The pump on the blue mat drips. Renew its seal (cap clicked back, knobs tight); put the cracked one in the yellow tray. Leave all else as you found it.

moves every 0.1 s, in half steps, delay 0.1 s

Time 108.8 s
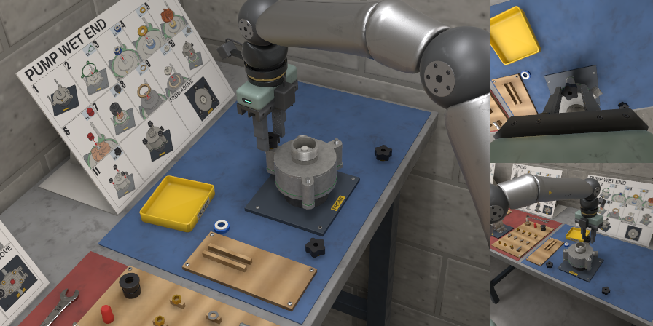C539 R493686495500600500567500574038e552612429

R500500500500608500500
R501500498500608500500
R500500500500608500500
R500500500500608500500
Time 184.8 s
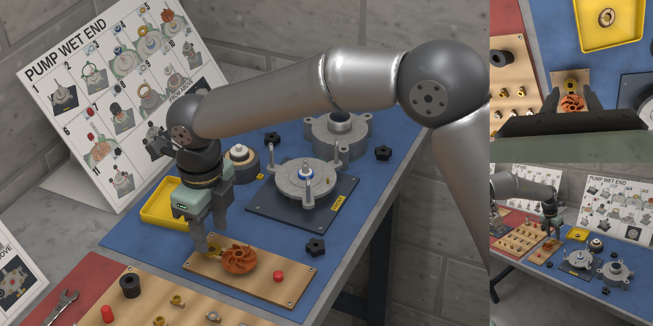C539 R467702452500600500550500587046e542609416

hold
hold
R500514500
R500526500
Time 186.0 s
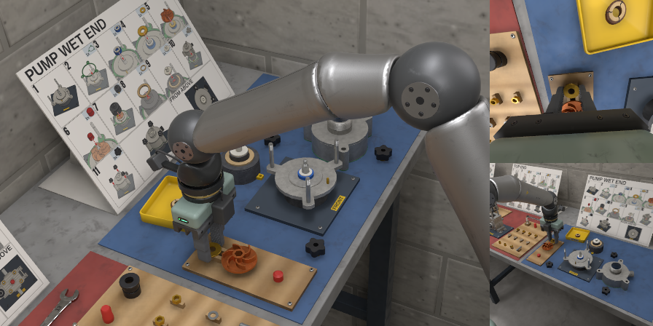C539 R467707452500600500549500587030e541610417

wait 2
R500486500
R502468501
R509444509
R520426519
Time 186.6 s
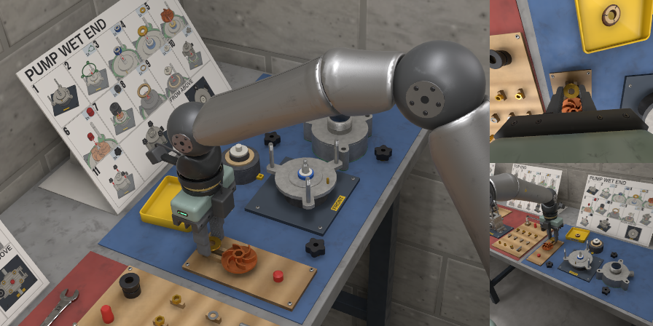C539 R467702452500600500549500587030e542609416

R539430533
R558446549
R567466558
R572480561
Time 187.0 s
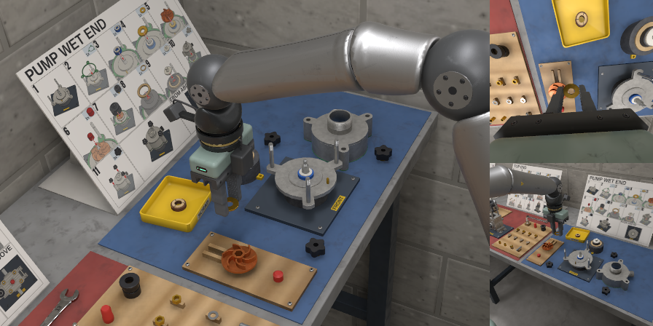C539 R477688461499600500549500587030e549605414

R575492565
R575498565
R573502564
R573502564501500498500
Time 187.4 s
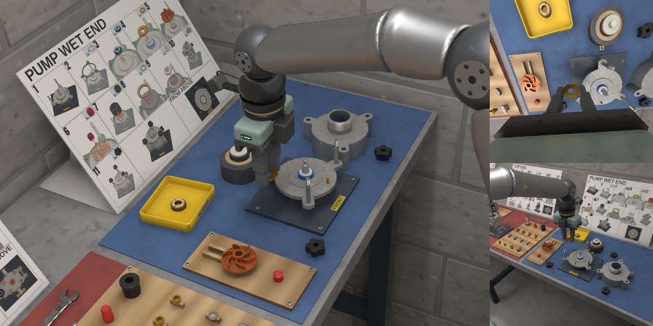C539 R493687475500600500549500587030e556604415

R565502558
R554504548e521506520
R531502527
R512500508
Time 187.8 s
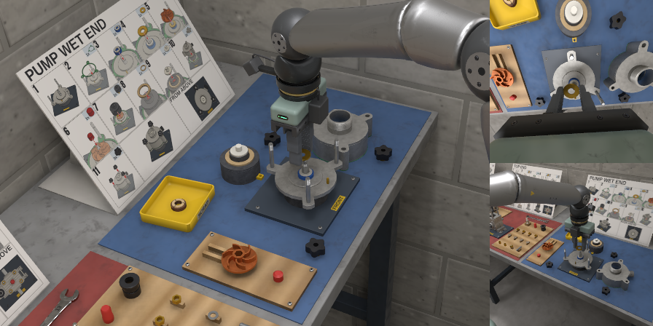C539 R507687487500600500549500587030e561604419

hold
hold
R498512499
R498524499
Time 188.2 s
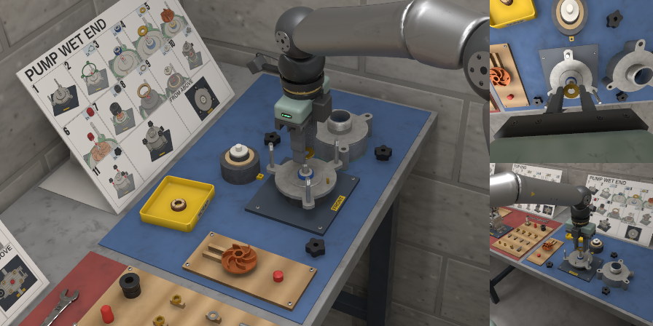C539 R507688487500600500549500587030e562604419

R500528500
R500526500
R500526500
R500526500
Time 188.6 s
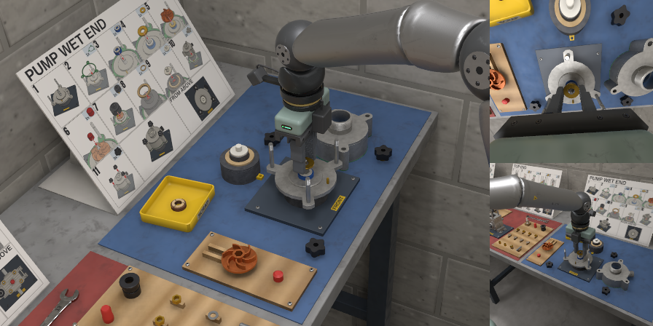C539 R507694487500600500549500587030e561605420

R500518500
R499510502
hold
R500502500
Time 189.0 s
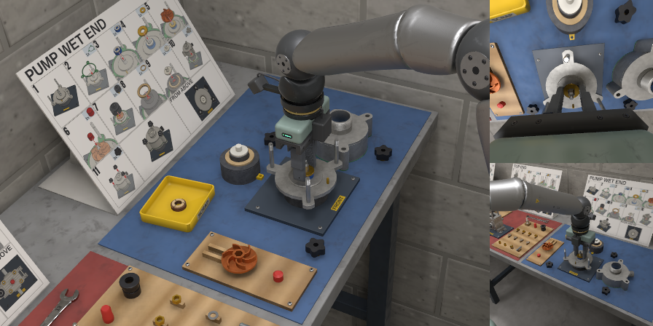C539 R507697487500600500549500587030e561606422

hold
hold
R500502500500500500513
hold
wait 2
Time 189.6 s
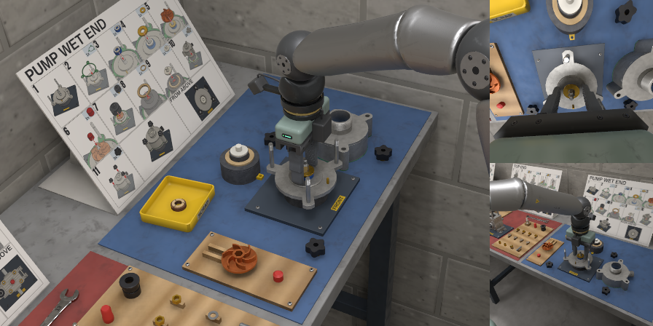C539 R507697487500600500549500587043e561606422

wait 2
R500486500
R498470499500500500529
R489454486
R478448469
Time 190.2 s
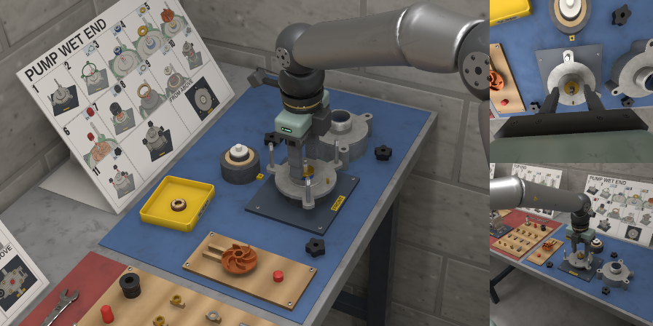C539 R507693486500600500549500587064e561605421

R463464445
R448486429
R442500419
R443506417
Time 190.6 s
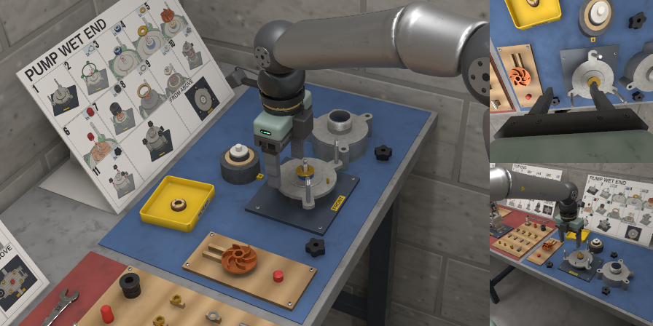C539 R497686473500600500549499587072e560602413

R444512420
R444518420
R445528423
R450538430
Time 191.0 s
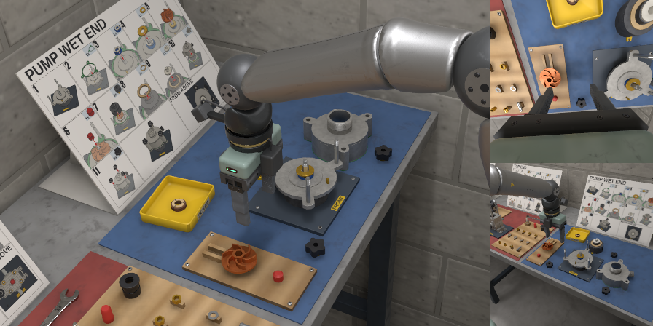C539 R485690455500600501549499587072e556601408

R464546451
R480548470
R491530487
hold
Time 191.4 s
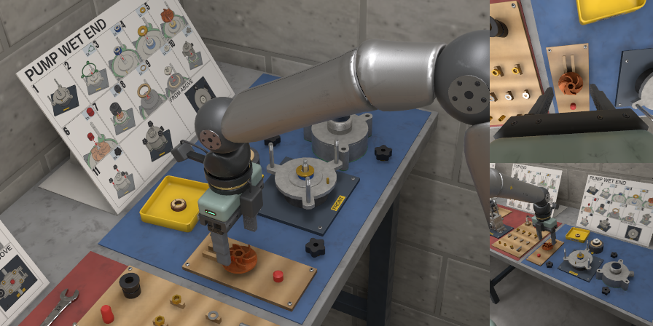C539 R478699445501600500549499587072e551602408

hold
hold
R500516500
R500530500497498501500
R499534502e495508520
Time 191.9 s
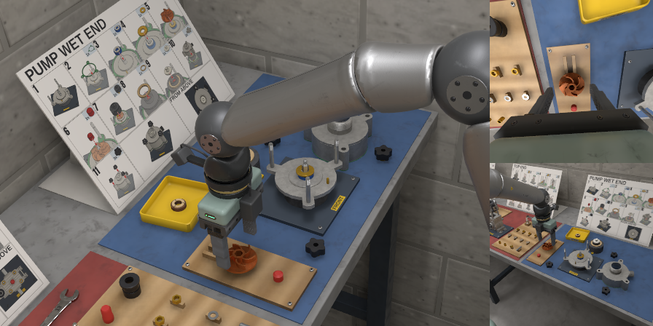C539 R478701445500600500549500587072e550603408

R502528501500500500500e496506516
R500518500
R498508499
R500504500
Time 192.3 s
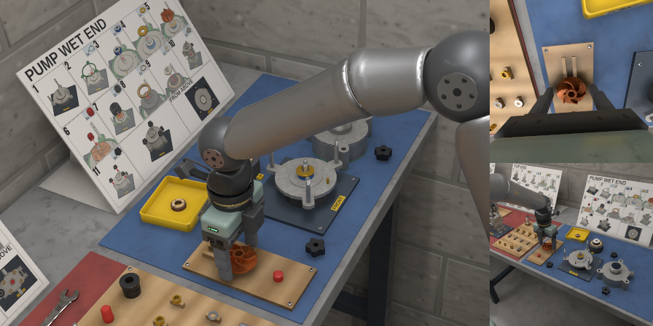C539 R478707446500600499549501587072e549604412

hold
hold
R500500500500500500460
R500500500500500500460
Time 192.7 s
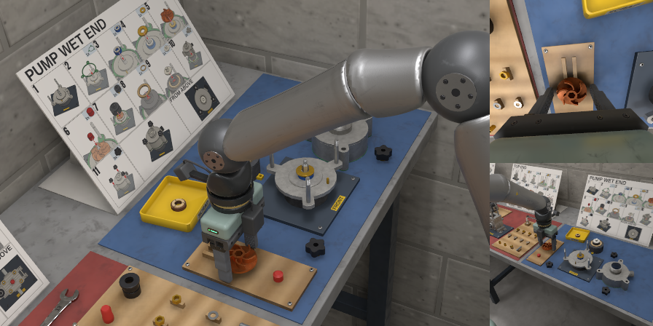C539 R478708446500600499549500587072e549604412

R500500500500500500460
R500498500500500500490
R500498500500500500490
R500500500500500500490
R500500500
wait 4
R500486500
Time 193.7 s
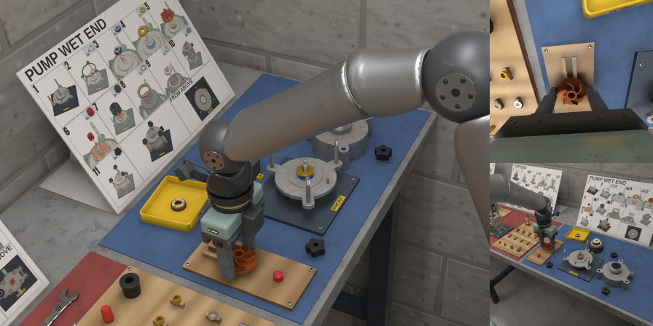C539 R478708446500600499549500587057e549604412

R501468503
R506444510
R512428520
R528430537
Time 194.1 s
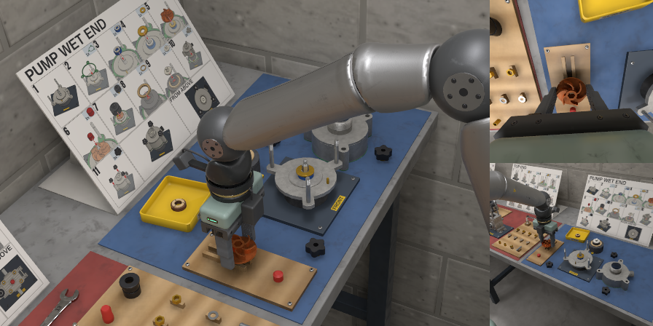C539 R478701447500600500549500587057e551603410

R541444557
R548462569500498500500
R552478574
R553490576
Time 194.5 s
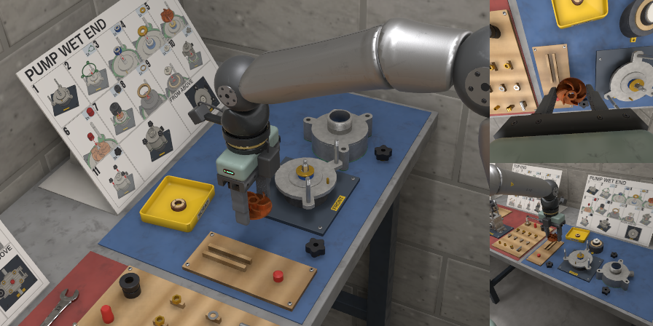C539 R487688458500600500548500588057e557601408

R553496576
R555500577
R553500576502498501500
R549504567
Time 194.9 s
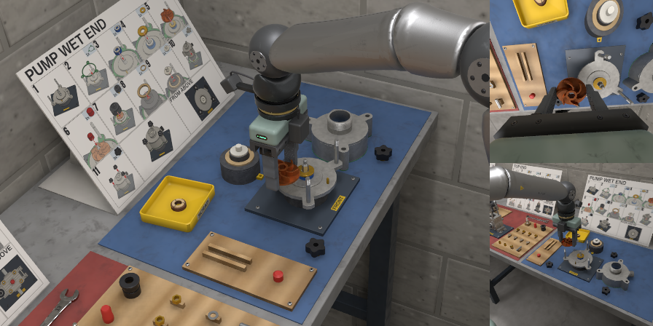C539 R499687475500600499548501588057e560602414

R540504554
R522502531
hold
hold
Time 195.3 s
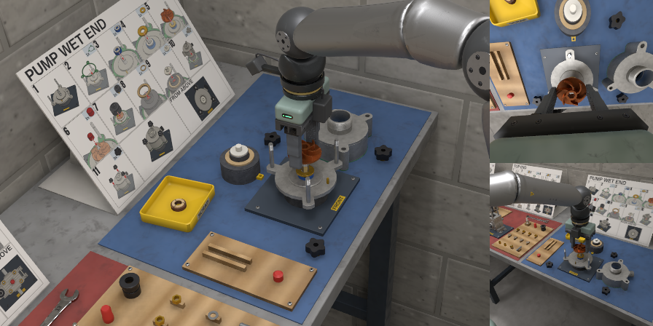C539 R507688487499600500547500588057e561604419

hold
R500510500
R500522500
R500526500
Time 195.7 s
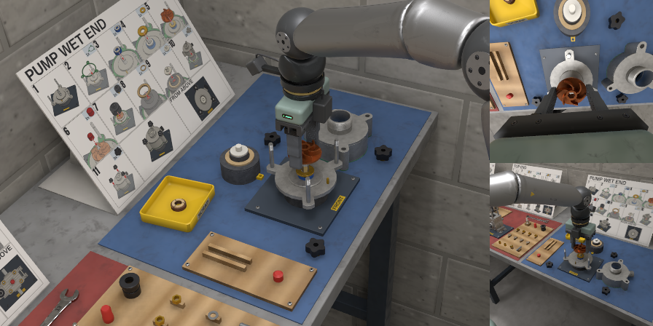C539 R507688487500600500547500588057e561604419

R500524500e503506513
R500524500
R502524501
R500518500
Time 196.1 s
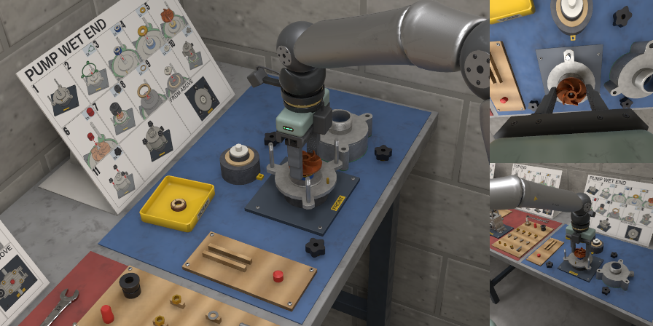C539 R507694487500600500547500588057e561605421

R500510500
R500504500
hold
hold
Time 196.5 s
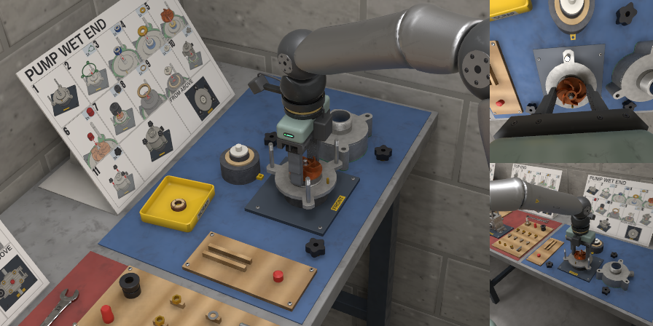C539 R507697487500600500547500588057e561606422

R500502500500498500512
hold
hold
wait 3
R500472500
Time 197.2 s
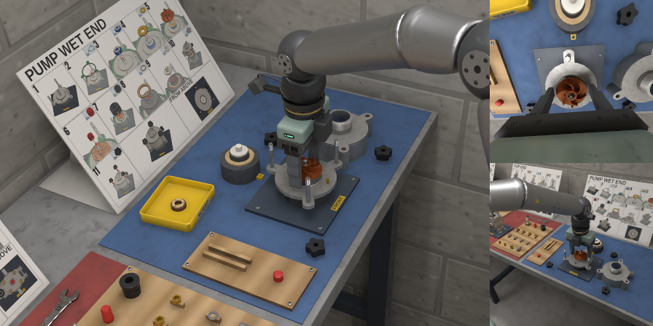C539 R507697487500600500546500589069e561606422

R498446495500500500462
R493440474500502500500
R485450450
R478468424
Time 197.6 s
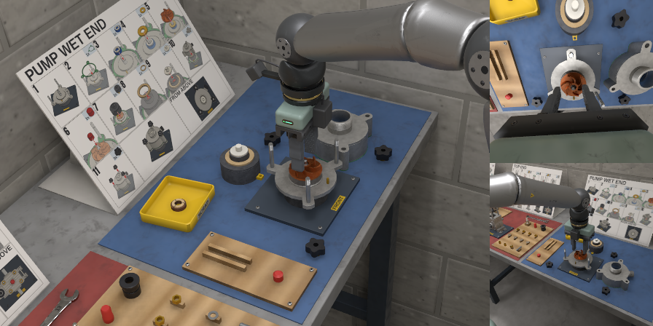C539 R506688484500600500547500588030e562604418

R474486404
R472500396498502499500
R471508398
R472518401
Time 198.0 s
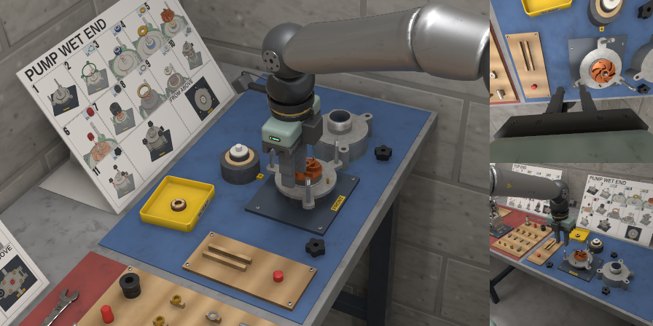C539 R501684465500600500548500588031e563598405

R474530402500502500500
R475550411
R478564428
R487566455
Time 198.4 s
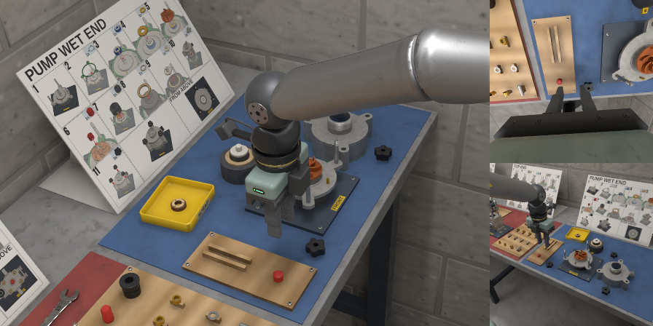C539 R495691443500600500549500587031e563596396

R496556478
R499532493
hold
hold
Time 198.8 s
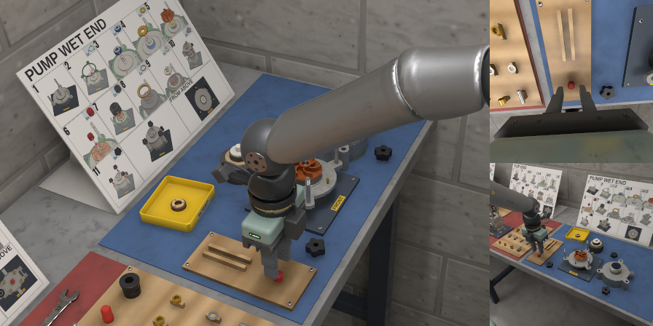C539 R493703437500600500549500587031e560597398

hold
hold
R500520500500502500500
R498536499
R497530501
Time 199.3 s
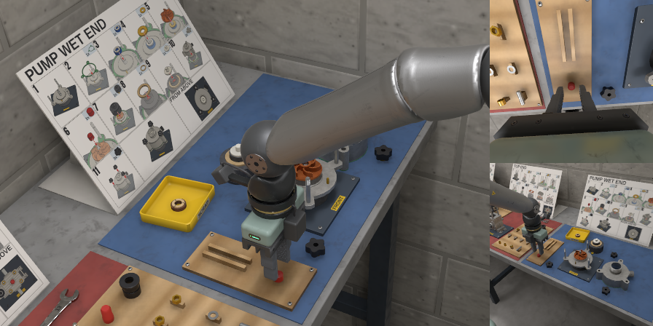C539 R493704437500600500549500587031e560597399

R500512500
hold
R500500500
R500500500500500500469
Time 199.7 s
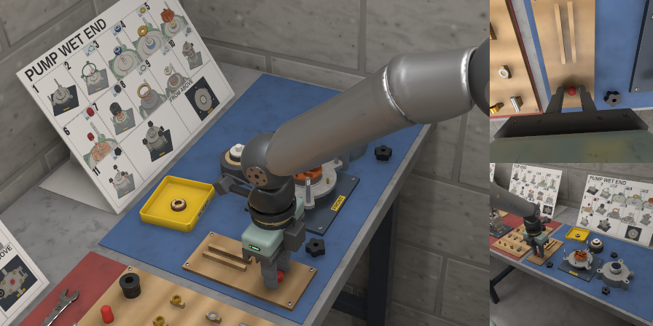C539 R493708437500600500550500587031e558598401

hold
hold
hold
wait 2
R500488500
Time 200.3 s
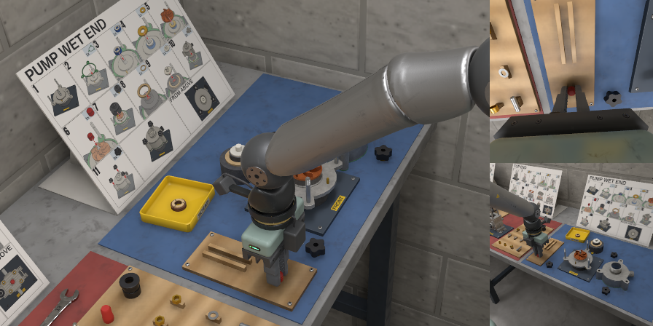C539 R493708437500600500550500587015e558598401

R501470503
R504440509
R505420521
R512420542
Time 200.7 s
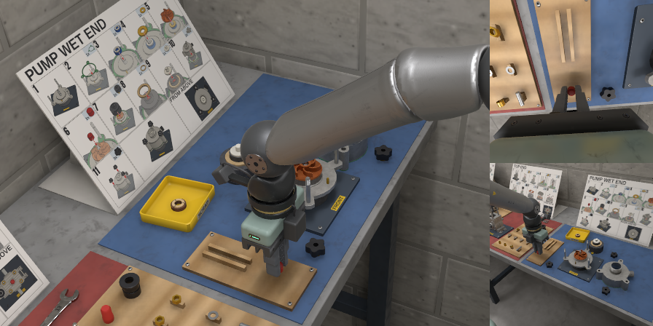C539 R493701438500600500550500587015e561597398

R517432564
R523452583
R526472591
R527488597e500514549
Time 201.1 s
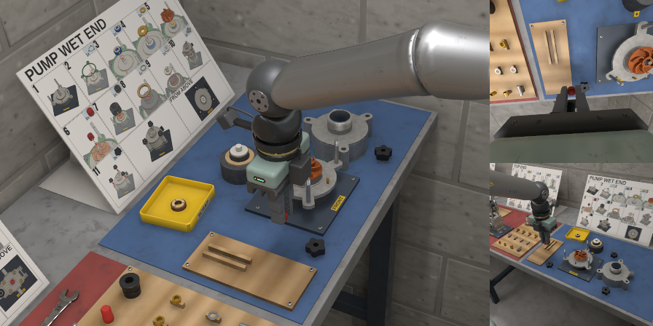C539 R497686451500600500549500587015e563596398

R527496597
R528502599
R526506596
R523512583
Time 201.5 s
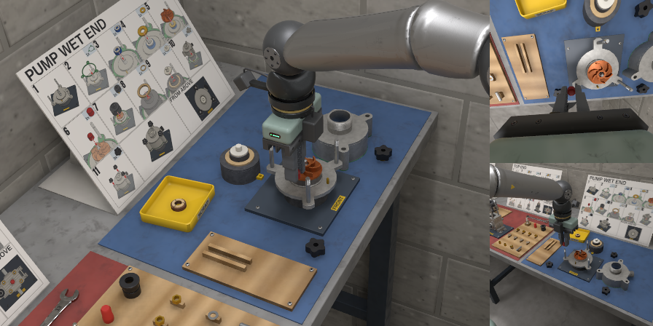C539 R503684473500600499550500587015e563600410

R519516565
R509512536
R504504511
hold
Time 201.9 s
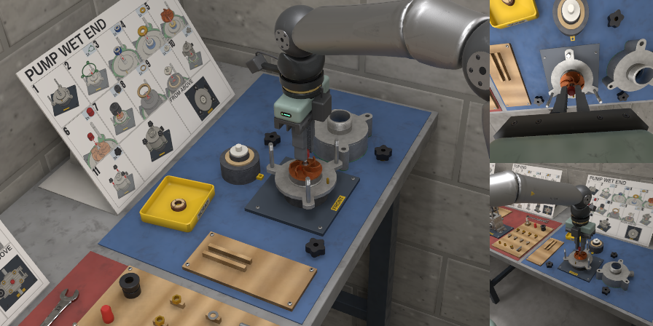C539 R507687487500600499550501587015e561604419

hold
R500514500
R500524500
R500522500
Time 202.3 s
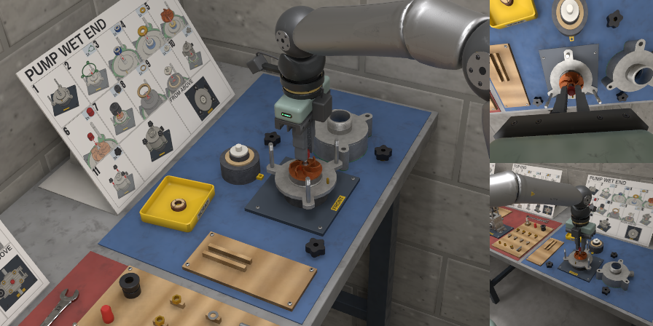C539 R507688487500600500550500587015e561604419

R500514500
R500512500
R500514500
R500506500
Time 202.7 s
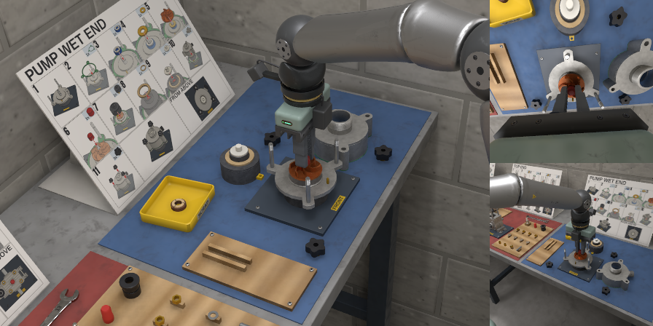C539 R507691487500600500550500587015e561605420

R500498500
hold
hold
R500498500500500500514
hold
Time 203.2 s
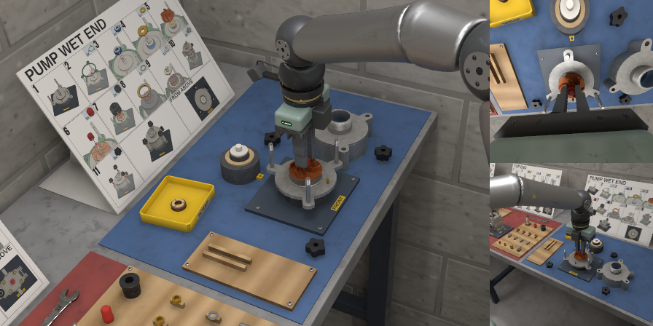C539 R507691487500600500550500587015e561605420

hold
hold
hold
hold
R500480500
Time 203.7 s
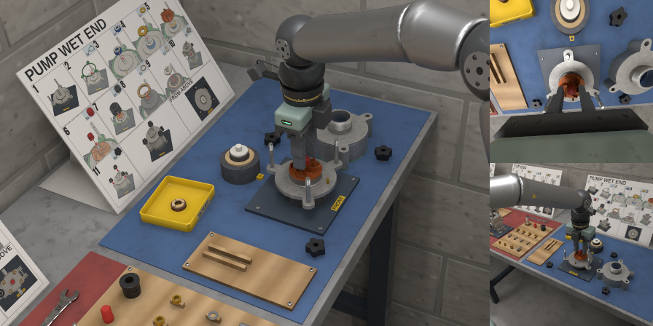C539 R507691487500600500550500587029e561605420

R496462503500500500540
R477464515500500500540
R455478531500500500539
R432492546
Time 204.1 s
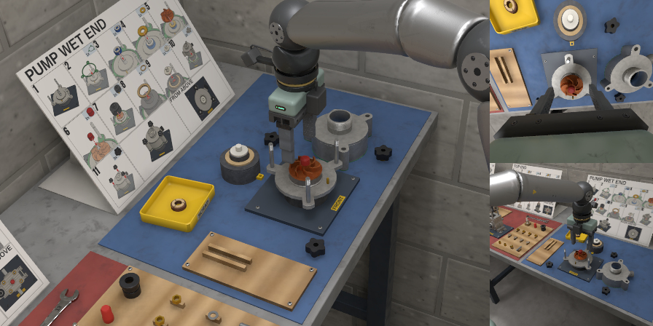C539 R503684489500600500550500587083e560605420

R418500555
R410514558
R416524556
R435538544
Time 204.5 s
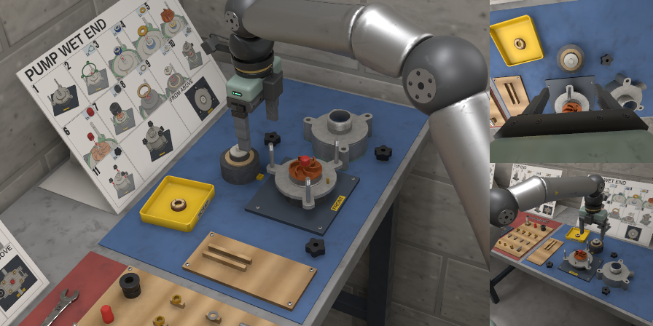C539 R486685501500600499550500587088e548617433

R459546528
R479530514
hold
hold
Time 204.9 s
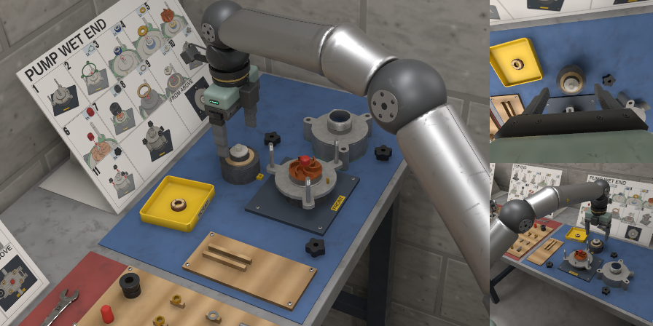C539 R478692507500600500550500587088e539629440

hold
R500518500
R500538500e507504508
R500546500
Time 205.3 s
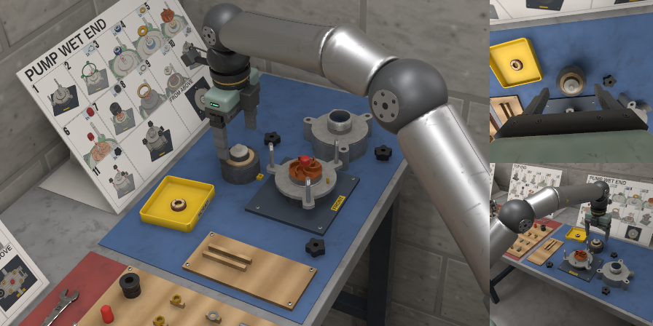C539 R478695506500600500550500587088e539629440

R500544500
R498542499
R500538500
R500524500
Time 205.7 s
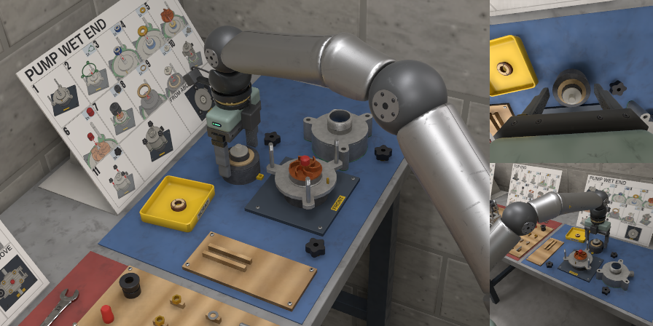C539 R477705506500600500550500587088e539631442

R500510500
R500502500
hold
R500500500500500500460
R500500500500500500460
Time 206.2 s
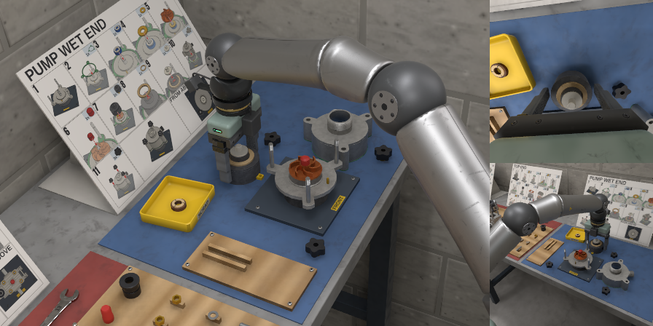C539 R477707506500600500550500587088e539631443

R500500500500500500460
R500500500500500500490
R500500500500500500490
R500500500500500500490
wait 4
R500486500
R500468500
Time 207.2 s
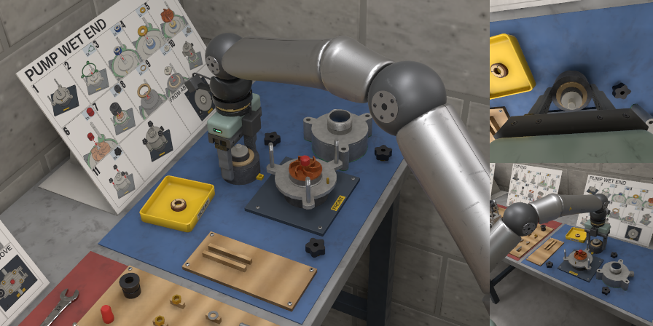C539 R478707506500600500550500587073e539631443

R501438498
R504414497
R510402494
R517406488
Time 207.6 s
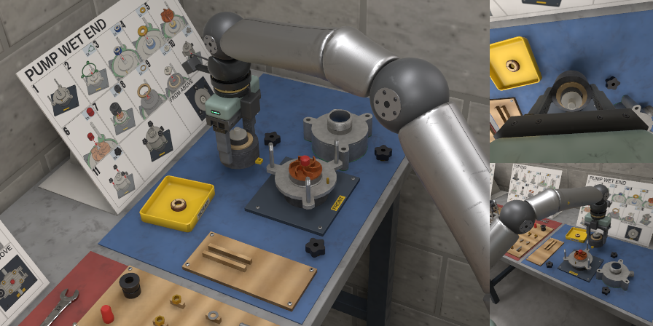C539 R478694506500600500550500587073e540629440

R530428480
R547454470
R564478458
R575492448
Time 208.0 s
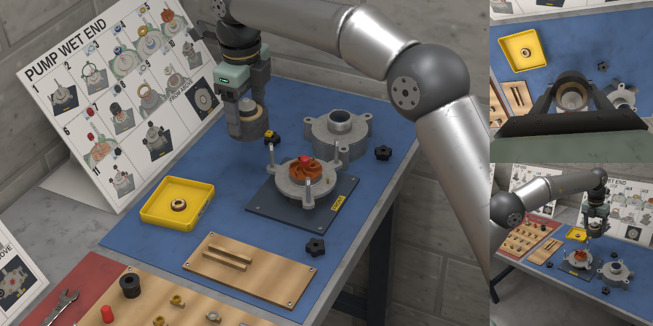C539 R485679502500600500550500587073e545620435

R582498445
R578504448
R560518461500500500500
R538528474
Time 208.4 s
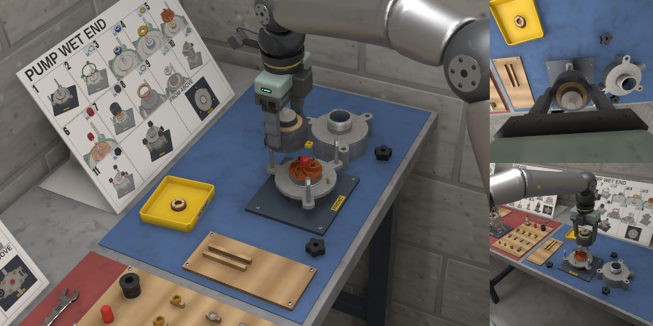C539 R502678490500600500550500587073e559606421

R518520487
R504506496
R500500500
hold
